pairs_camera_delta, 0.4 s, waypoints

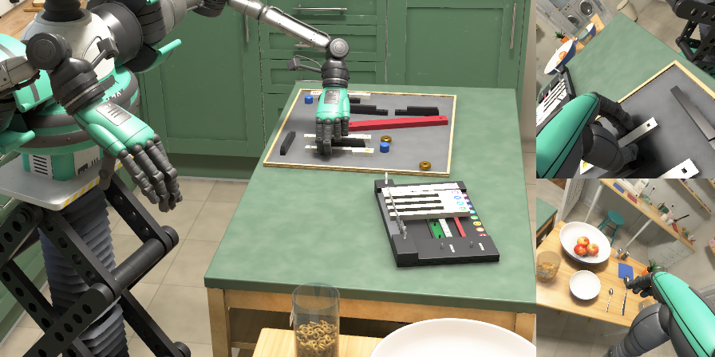R -181 15 1243, 5 89 46, 89 17 -42, 96, tips 15 -12 123, 21 106 124, 4 106 125, -13 107 122, -28 104 102. L 136 -75 2077, 5 89 46, 19 -46 87, 20, tips 15 -29 124, 23 -64 125, 6 -64 126, -10 -40 66, -21 -39 60. Base. Camera 915, -4 -89 -46

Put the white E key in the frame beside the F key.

R: position x=-1 y=-1 z=+0 rotation rx=+0.0 ry=+0.3 rz=+0.5 thumb thumb_x=+0 thumb_y=+0 thumb_z=+0 | L: position x=+1 y=+0 z=+0 rotation rx=-0.3 ry=-0.3 rz=-0.2 grip=-11 thumb thumb_x=+0 thumb_y=-5 thumb_z=+0 index index_x=+0 index_y=+5 index_z=+0 middle middle_x=+0 middle_y=+8 middle_z=+0 ring ring_x=+0 ring_y=+0 ring_z=+0 little little_x=+0 little_y=+0 little_z=-1 | base forward=+0 left=+0 turn_left=+0.0
